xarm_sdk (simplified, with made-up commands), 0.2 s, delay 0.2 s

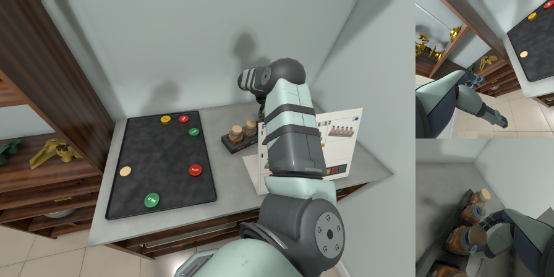R 402 -649 129, 0 1 -100, -45 -89 -1, 42, tips 13 6 104, 20 61 106, 5 61 105, -8 35 50. L 379 228 321, 0 0 -100, -100 0 0, 81, tips 13 10 103, 18 -89 104, 3 -89 105, -11 -90 102. Base. Head -39 49. Camera 114 -50 640, 51 -41 -75, -63 -78 0
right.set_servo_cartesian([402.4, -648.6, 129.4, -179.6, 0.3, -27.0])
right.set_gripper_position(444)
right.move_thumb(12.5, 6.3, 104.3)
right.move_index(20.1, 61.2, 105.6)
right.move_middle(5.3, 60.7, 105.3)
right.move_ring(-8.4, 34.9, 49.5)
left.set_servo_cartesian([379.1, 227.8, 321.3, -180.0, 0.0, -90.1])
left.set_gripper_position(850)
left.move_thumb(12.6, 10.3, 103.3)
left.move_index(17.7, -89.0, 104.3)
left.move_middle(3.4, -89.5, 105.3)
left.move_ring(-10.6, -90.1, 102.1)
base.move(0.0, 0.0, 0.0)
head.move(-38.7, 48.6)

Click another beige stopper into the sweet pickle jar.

right.set_servo_cartesian([402.4, -649.6, 118.8, -179.6, 0.3, -27.0])
right.set_gripper_position(287)
right.move_thumb(12.6, 11.5, 104.3)
right.move_index(19.8, 58.9, 105.3)
right.move_middle(5.2, 57.6, 104.4)
right.move_ring(-8.4, 34.9, 50.0)
left.set_servo_cartesian([379.2, 227.5, 321.3, -180.0, 0.0, -90.1])
base.move(-0.1, -0.1, 0.0)
head.move(-38.6, 48.6)
